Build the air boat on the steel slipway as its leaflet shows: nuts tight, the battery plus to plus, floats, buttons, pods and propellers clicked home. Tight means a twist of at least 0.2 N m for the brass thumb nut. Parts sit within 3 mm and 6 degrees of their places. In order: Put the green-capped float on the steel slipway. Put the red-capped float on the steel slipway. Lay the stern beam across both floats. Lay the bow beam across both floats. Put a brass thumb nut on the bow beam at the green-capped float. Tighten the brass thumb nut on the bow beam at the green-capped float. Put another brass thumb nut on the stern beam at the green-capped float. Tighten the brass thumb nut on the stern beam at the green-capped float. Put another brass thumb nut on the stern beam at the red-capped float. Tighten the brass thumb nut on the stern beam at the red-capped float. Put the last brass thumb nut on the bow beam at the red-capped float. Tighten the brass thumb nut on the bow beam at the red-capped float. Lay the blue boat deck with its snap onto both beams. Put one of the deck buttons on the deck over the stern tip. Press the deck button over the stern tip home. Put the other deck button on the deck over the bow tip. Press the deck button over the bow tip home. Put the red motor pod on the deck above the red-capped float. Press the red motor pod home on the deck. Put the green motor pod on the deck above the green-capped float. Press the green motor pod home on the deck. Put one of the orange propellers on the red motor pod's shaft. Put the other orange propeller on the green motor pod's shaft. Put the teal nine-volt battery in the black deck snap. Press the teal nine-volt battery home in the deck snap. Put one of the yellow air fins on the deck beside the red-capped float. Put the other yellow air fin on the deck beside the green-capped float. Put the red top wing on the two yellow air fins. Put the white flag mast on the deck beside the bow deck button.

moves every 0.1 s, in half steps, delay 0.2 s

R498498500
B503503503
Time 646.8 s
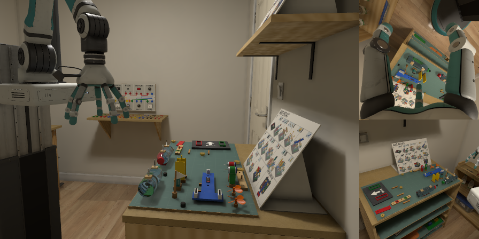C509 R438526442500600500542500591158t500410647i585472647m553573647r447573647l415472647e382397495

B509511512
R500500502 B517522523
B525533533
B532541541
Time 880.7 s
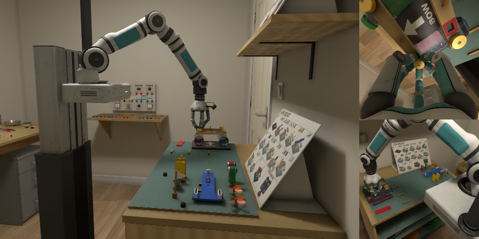C509 R529565622500600499401500515022t500481647i517494647m511515648r489515647l482494647e466429588

R498498498500606498500t500512493i484506490m488485489r510485489l518505489
R498496498500606498500t500511494i486506491r510486490l517504490
R498496498500604500500i486506492
R498496498500604500500m488486490
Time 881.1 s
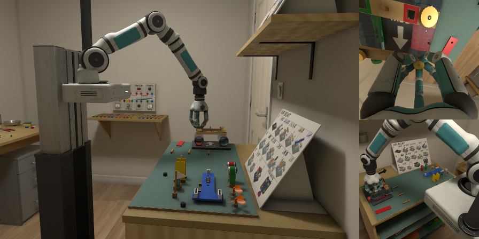C509 R529565622500600499441501581019t500482645i516494645m511514646r490514646l483495646e466429588

R498496498500606498500
R498496498500606498500
R498496498500606500500
R498496498500606500500
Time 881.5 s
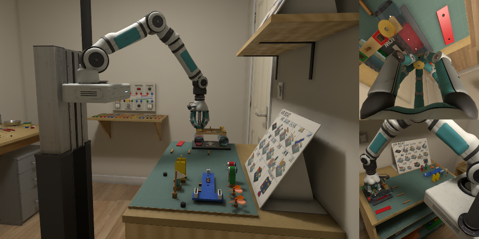C509 R529565622500600499516501599019t500482645i516494645m510514646r490514645l483495646e466429588

R498496498500606500500
R498496498500604498500
R498496498500604498500
R496494498500606500500
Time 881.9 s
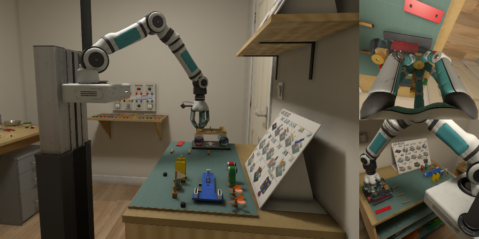C509 R529566622500600499582501557019t500482645i516494645m510514646r490514645l483495646e466430588

R496496498500606500500i486507492m488487490r509486491l517503491
R496496498500606500500
R496494498500604498500
R496496498500604498500
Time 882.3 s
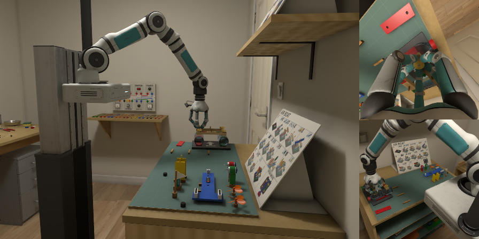C509 R529566622500600499598500482019t500482645i516494645m510514646r490514646l483495646e466430588

R496496498500606500500
R496496498500606500500
R496496498500606500500
R496494498500606498500
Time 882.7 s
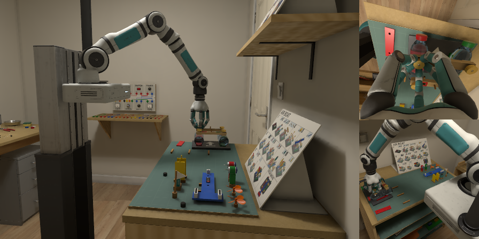C509 R529565622500600499556500417019t500482645i516495645m510514646r489514646l483494646e466429588

R496496498500604498500
R498496498500604500500
R498494498502606500500
R498494498500606498500
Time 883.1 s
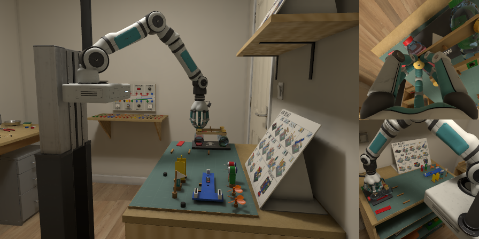C509 R529566622500600499481499402019t500482645i517495646m510514646r490514646l483494646e466429588

R498496500500578500500
R498496500500534500500
hold
Rt500508496i489505493m490488491r509489492l514503492
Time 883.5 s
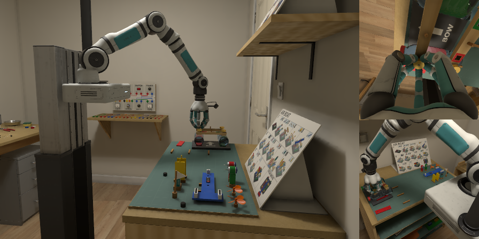C509 R529566622500600500425499433019t500482645i516495645m510514646r489514646l483494646e466430588

Rt500506497i491504495m492490493r507491494l512502493
hold
Rt500505498i494503497m494493496r505494496l508502496
R498494498500502500500t500502499i498501499m498498499r502498499l503501499
Rt500500499i500500499m500501500r500500499l500500501
Rt500499500i501500500r500500499l499500500
R496496498500490500500m500500499r500500499
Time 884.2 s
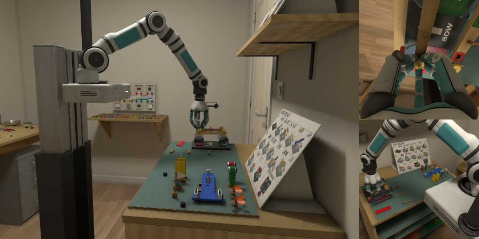C509 R529565622500600499425499434021t500481646i517494646m510515647r489514646l482494646e466430588

R496498498500452500500t500499500i501500500m500500499l499499499
R496498500500414500500t500497500i503499500m502502499r498502500l498499499
R498498500502398500500
R498498498502396500500
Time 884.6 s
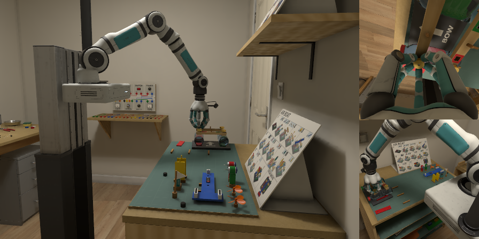C509 R529565622500600499436499423024t500480646i518494646m511516646r488515646l481494646e466429588

R498498496500396500500t500500499l499499500
R498498498500396500500t500499500i501499500m501502500r499502500l498499500
R498498500500396500500t500499501i502499501m501502501l498499501
R496498498500396500500t500498501m501502501r500502501
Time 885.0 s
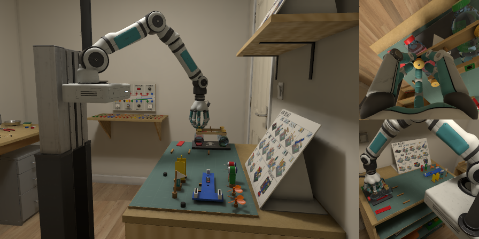C509 R529565622500600500508500400028t500477646i521493646m513518646r486517646l479493646e466429588

R496498498500396500500m501501501
R498496498500396500500i501500500
R498496498500396500500
R498498498500396500500
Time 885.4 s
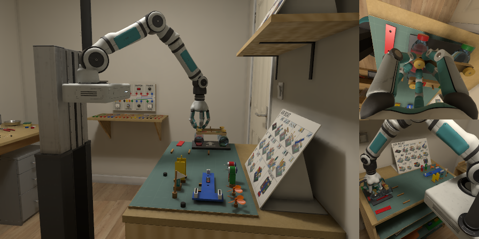C509 R529565622500600500576500435032t500476646i523493647m514520647r486520647l477492647e466429588

R498498498500396500500
R498498500500396502500
R498498500500396502500
R498498498500396500500
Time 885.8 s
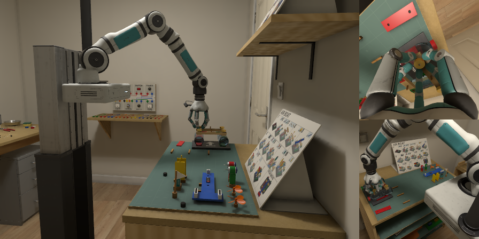C509 R529565622500600500600500508033t500476646i523493647m514520647r486520647l477492647e466429588

R496498498500396500500
R496496498500396500500
R498498498500396500500
R498498498500396500500
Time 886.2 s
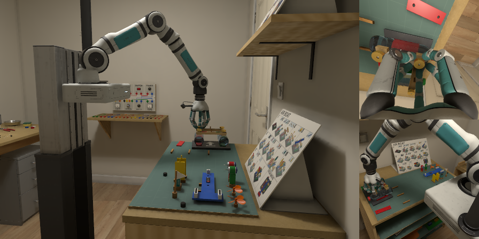C509 R529565622500600499565501576033t500476646i523493647m514520647r486520647l477492647e466429588

R498498498500396500500
R498496500500396500500
R498496500500398500500
R496498498500398500500
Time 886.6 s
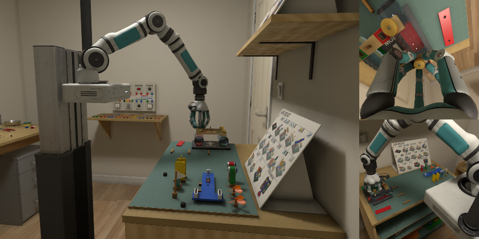C509 R529565622500600499492501600033t500476646i523493647m514520647r486520647l477492647e466429588

R496498498500396500500
R498498498500396500500
R498498498500396500500
R498498498500406500500
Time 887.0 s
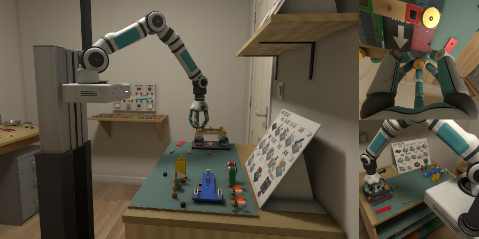C509 R529565622500600499424500565033t500476646i523493647m514520647r486520647l477492647e466429588

R498496498500444500500
R498496498500480500500
hold
hold
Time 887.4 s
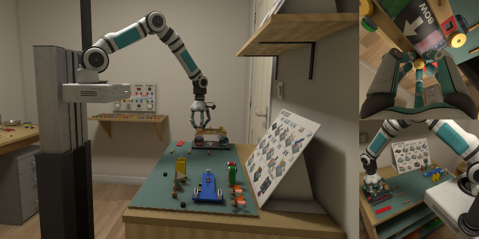C509 R529565622500600499400500508033t500476646i523493647m514520647r486520647l477492647e466429588

Rt500501500i498501500m499498500r501498500l502501500
Rt500504500i495502500m497496500r503495500l505502500
R496498500500502500500m497495500
R496498500500508500500t500504501i495501500m497495500r503495500l505502500
R498498498502542500500t500504501i495501500m497496500r503496500l505502500
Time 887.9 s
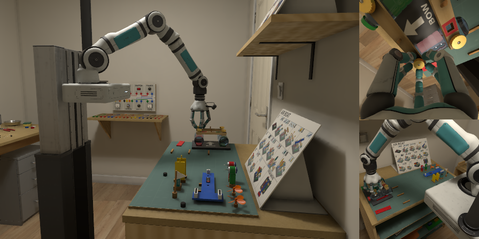C509 R529565622500600499400500506030t500477646i522493647m513518647r487518647l478493647e466429588

R498498498502578500500t500505500i498500500r501499500
R498498498500594500500t500504497i493503496m495494496r504493496l507502496
R498500498500598500500t500508494i487505492m491488491r509487491l514503491
R498498498500598500500t500510493i484506490m489486489r510484489l516504489
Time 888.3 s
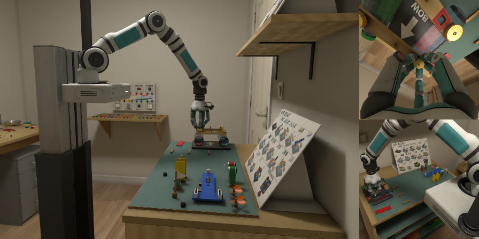C509 R529565622500600500407500536022t500481648i518494648m511515648r489516648l482495648e466429588

R498496498500598500500t500511494i484506490m489486489r511484489l517504490
R498496498498598498500i484506490l517505490
R498496498498600498500t500511494m489486490
R498496498500600500500
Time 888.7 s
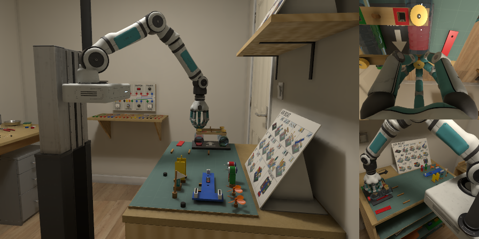C509 R529565622499600500455500589019t500482646i517494646m510513646r490514647l483495646e466429588

R498496498502598500500
R498496496500598500500
R498496498500598500500
R496496498500598500500
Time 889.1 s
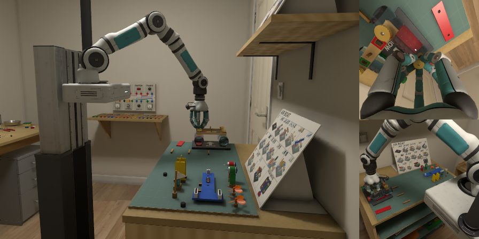C509 R529565622500600500528500596019t500482646i517495646m510513646r490514647l483495646e466429588

R496496498500600500500m488487490r510484489
R496496498500600500500
R496496498500598500500
R496496498500598500500
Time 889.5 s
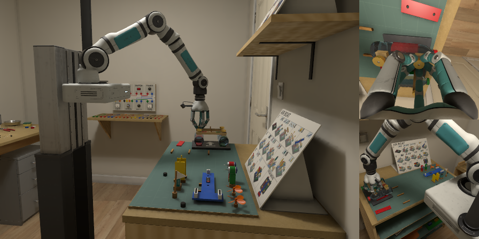C509 R529565622500600500586500552019t500482646i517494646m511513646r490514647l483495646e466429588

R496496498500596500500
R496496498500580500500i484507490m487487489l518502490
R496496498500564500500
R496496498500558500500i485509490m485489489l518500490
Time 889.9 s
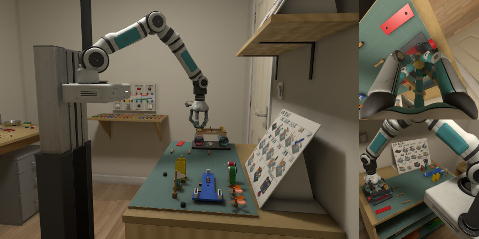C509 R529565622500600500598500481019t500482646i516493646m512513646r491514646l483496646e466429588

R496496498500556500500
R496496498500556500500i485511490m484490490r508483489l519499490
R496496498500556500500
R496496498500556500500r507482489l519498490
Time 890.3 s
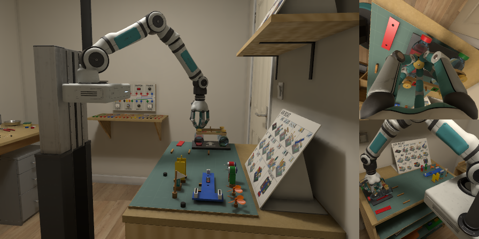C509 R529565622500600500580500440019t500482646i516493646m512512646r491515646l483496646e466429588

R496496500500556500500i486512490m483490489r506482489
R496496500500556500500
R496494500500556500500i486513490m482491489l519496490
R496494500500558500500
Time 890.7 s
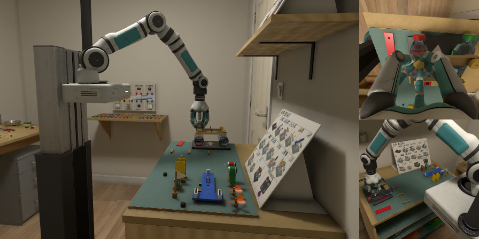C509 R529566622500600500548500412019t500482646i516492646m512512646r492515646l483497646e466429588

R498496500500558498500i486516490m486489490r504481490l520494490
R498496500500558498500
R498494500500558500500i487517489m487488490r503481490
R498496500500558500500
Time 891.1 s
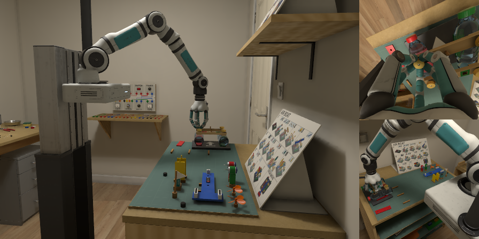C509 R529566622500600500509500400018t500482646i516491646m509514646r492515646l483497646e466429588

R498496498500556500500i487518489r502479490l517501491
R496496500500556500500i486510490r501478489l519503489
R496496500500558500500i488503493l516511489
R496496500500558500500i487500494m488489491l516511490
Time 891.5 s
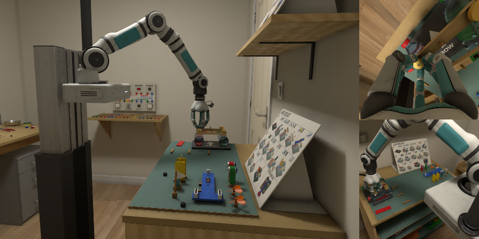C509 R529565621500600500468500405018t500482646i516501644m510513646r493516646l485487646e466429588

R498496500500554500500i486500493
R498496500500534500500
hold
R498498500500504498500i485503492m484491490r508482489l519504489
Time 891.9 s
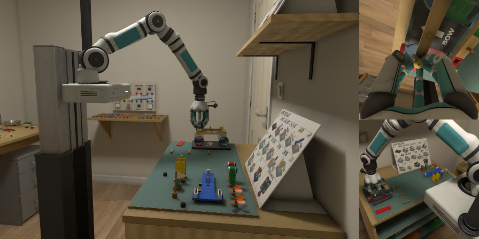C509 R529565622500600500432499426019t500481646i517498645m511512646r491515646l483493647e466429588

hold
Ri485502492m483492490r509484489
Rt500508496i488502494m490492493r507488492l515503492
Rt500503499i496501498m495498498r502495498l505501498
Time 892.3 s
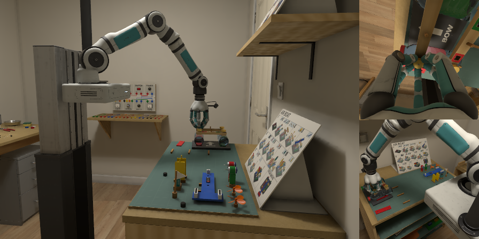C509 R529565622500600500428500430020t500481646i517497646m512512646r488513646l482494647e466429588

Rt500499500i500501500m500501500r499500500l499500500
Ri501500500r499500500
Rt500499500m500501500
Ri501500499r499500499l500499499
Rt500497499i503499499m501502499r498501499l497498499
Rt500494500i506497500m503507499r496506499l493497500
Ri506496501m503509500r497506500l494498501
Rt500497501i504497501m501506500r499505500l497499500
Ri501498501m500503501
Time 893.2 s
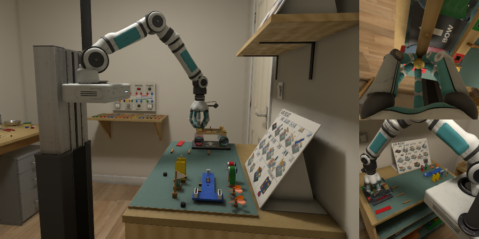C509 R529565622500600500428500431027t500478645i521496645m514515646r485516646l478493646e466429588

hold
hold
R496484498
R496474498
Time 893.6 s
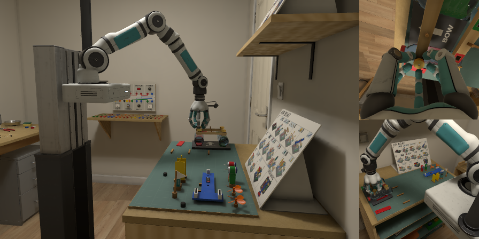C509 R529565622500600500428500431036t500474646i525493647m516521647r484520646l476492646e466429588

R498472498
R498476498
hold
R496494498
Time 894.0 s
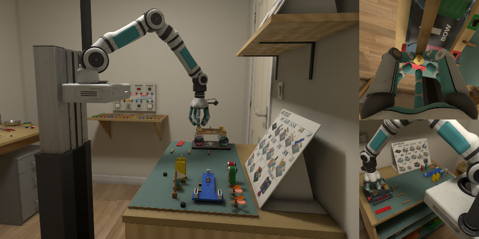C509 R529561622500600500428500431036t500475646i525493647m516521647r484521646l475492646e465427587

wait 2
Rt500499500i501499500r500501501l499500501
Rt500490503i513495504m505507503r495508503l488496504
Rt500470506i533489506m517524506r483524506l460487506
Rt500453504i569477494m528539503r472539503l438480497
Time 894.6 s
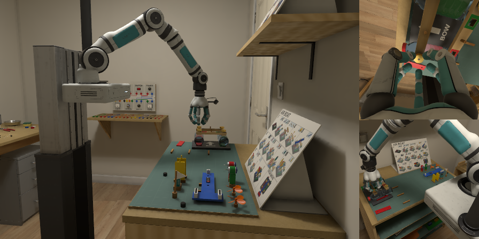C509 R529560622500600500428500431036t500474646i525492647m516521647r484521646l475492646e464426587

Rt500448497i572477482m530542497r471541498l432478484
Rt500464494i554483477m523531494r478531494
Rt500481495r488517495
Ri510496491l488496491
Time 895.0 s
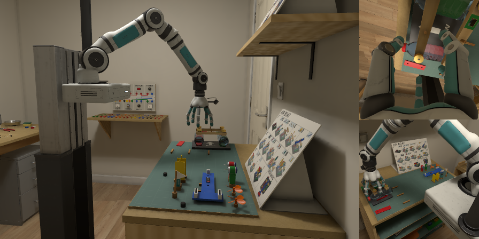C509 R529560622500600500428500431124t500428652i585472647m540556652r459556652l418473648e464426587

Ri505498496l490497492
Rt500501500
R498496500t500504500m499499500r501499500
R498480500t500507500m497496500r503496500
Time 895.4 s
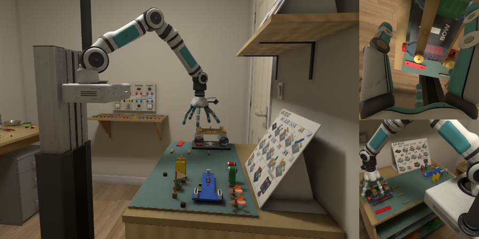C509 R529560622500600500428500431158t500409647i612464630m553573647r448572647l391464633e464426587

R499464494500498500500t500509500m495493500r505494500
R497460470500488500500t500510500m494492500r506492500
R496468441500478500500t500509500m494492500r506492500
R498478409500466500500t500507500m494492500r506491500
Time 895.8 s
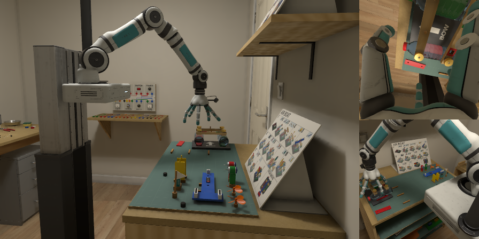C509 R529556622500600500428500430152t500417647i613463629m550568647r451568647l387463629e463424586

R496486385500456502500t500505499m494492499r506492499
R496490373500450502500t500505500m494492500r506492500
R496492371500450500500t500506500m494491500r506492500
R496494369500450500500t500507500m493491500r506491500
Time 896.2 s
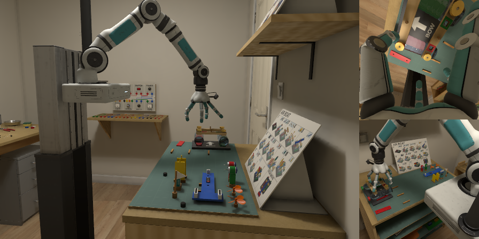C509 R529551603500600500448500415128t500427647i613463629m542558647r458558647l387463629e461417576

R496494369500448500500t500508500m493491500r506491500
R496496369498448500500t500508500m493491500r507491500
R496496369498448500500t500508500m493491500r507491500
R496498369498448500500t500508500m493490500r507490500
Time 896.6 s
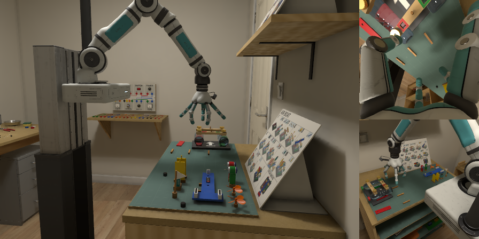C509 R528550575500600501484501401106t500435647i613463629m535548647r465548647l387463629e460413563

R496500369498450500500t500508500m493490496r507490496
R496498371498450500500t500509500m493490492r507490492
R496498371500448500500t500510500m495493492r505493492
R496500369500448502500t500510497m497496494r503496494
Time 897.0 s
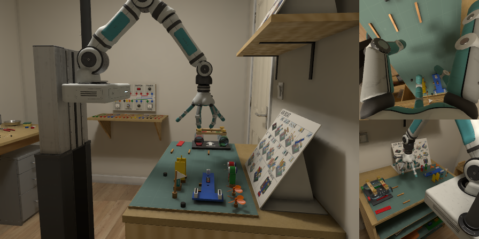C509 R527550546500600500522500403081t500445647i613463629m526536646r474536646l387463629e459411550

R496502369498448502500t500511493m499498496r501498496
R496502369498448500500t500511490
R496502371498450500500t500503501m498497498r502497498l501500501
R496504371498450500500t500500499m500500499r500500499
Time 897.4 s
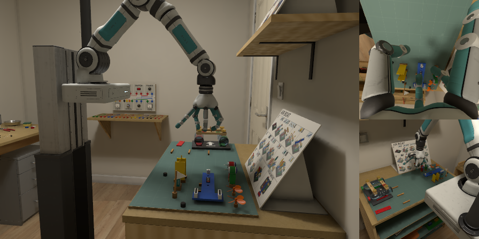C509 R526550518499600500558501418059t500458644i613463629m521529637r479529637l387463629e459414537

R496508371498448500500t500502497
R498510371498448500500t500506496i499500501m498498499r502498499
R496514373498450500500t500501498i500500499m500501501r500501501l500500499
R497524379498452500500t500500499
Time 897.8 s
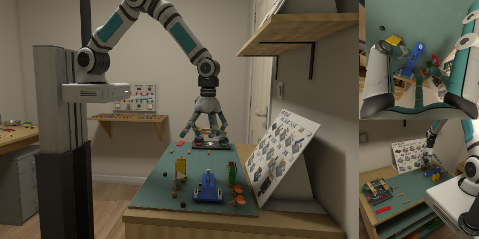C509 R526552489499600500584500446054t500463640i613463629m520528635r480528636l388463630e460419523

R495534393500456500500l499500499
R498544427500470500500t500500499
R498552464498484500500i502499498l498499498
R499552490496492498500l496499496
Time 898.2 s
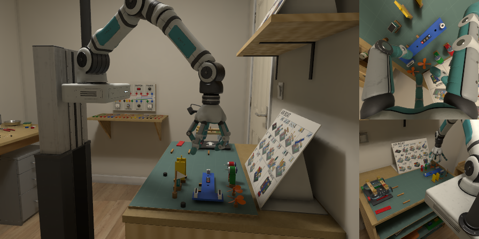C509 R525557463499600500598501480053t500465637i609464632m520528636r480528636l390464632e461430510

R498550500i502499498l497499497
R498546504i504499496
R498540502500500500500l497499497
R498522502
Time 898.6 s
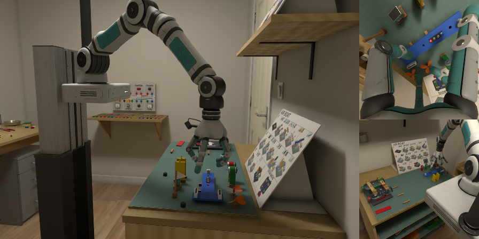C509 R525569458500600499599500488054t500465636i609464633m520528636r480528636l389464631e464438505

R498506502i503499498
hold
Ri504499497
hold
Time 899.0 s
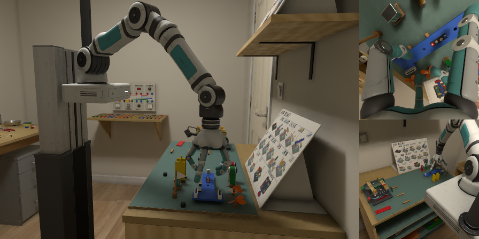C509 R525575458500600499599500488054t500465636i610464632m520528636r480528636l389464631e465442504

hold
R498498502
R498498504
hold
hold
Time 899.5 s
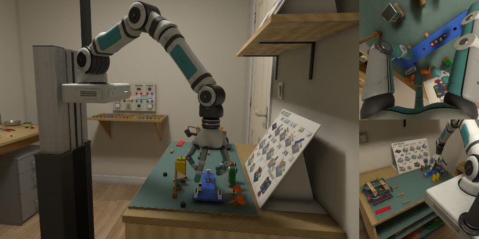C509 R525575458500600499599500488054t500465636i612464630m520528636r480528636l389464631e465442504

hold
R498524502
R498550502502500500500
R498558500
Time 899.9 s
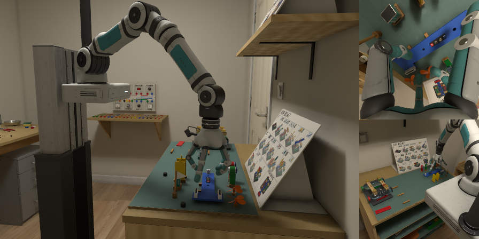C509 R525575458500600499599500488054t500465636i612464630m520528636r480528636l389464631e465442504

R498550500
R498538502
R498524502
R500510500
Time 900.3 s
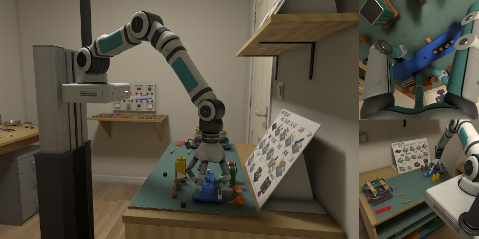C509 R525587459499600500599501488054t500465636i612464630m520528636r480528636l389464631e468451502

hold
R498500502
hold
hold
